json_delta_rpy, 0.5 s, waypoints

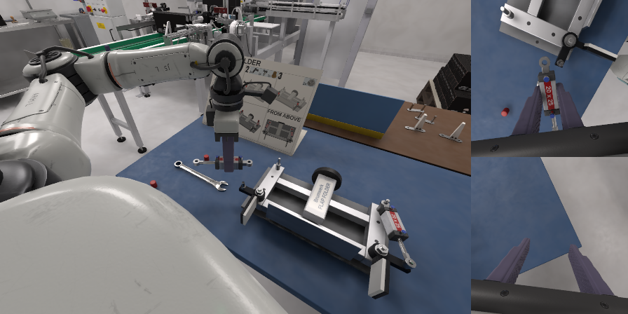R 436 -349 143, 38 -3 -92, -28 -96 -8, 70. L 368 345 125, -1 0 -100, -69 -72 0, 25. Base. Camera 127 61 483, 50 54 -67, 73 -68 0

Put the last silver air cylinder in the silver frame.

{"right": {"position": {"x": 0.4, "y": -0.1, "z": 0.4}}, "left": {"position": {"x": 74.9, "y": -50.7, "z": -4.8}, "rotation": {"roll": 0.0, "pitch": -0.6, "yaw": 33.6}, "grip": 0.00}}
